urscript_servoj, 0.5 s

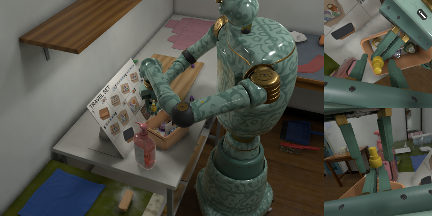R joints 35 35 -57 102 141 -26 94, 453 16 944, 26 97 0, 97 -26 -1, 6. L joints 86 13 -80 94 -142 123 135, 454 16 970, -2 2 -100, -99 -16 1, 44. Torso joints 322. Base. Camera 559 1159 1898, -10 -77 -63, -99 14 -2
servoj([0.6193, 0.6125, -0.9951, 1.7833, 2.4688, -0.4538, 1.6386]) # right
rq_move(242) # right
servoj([1.5074, 0.2348, -1.3995, 1.6360, -2.4862, 2.1449, 2.3638]) # left
rq_move(152) # left
set_torso([0.322])
set_base([0.000, 0.000, 0.0000])

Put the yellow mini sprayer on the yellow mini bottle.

rq_move(255) # right
servoj([1.5082, 0.2328, -1.4001, 1.6310, -2.4841, 2.1455, 2.3609]) # left
rq_move(225) # left
set_base([0.000, 0.000, 0.0004])
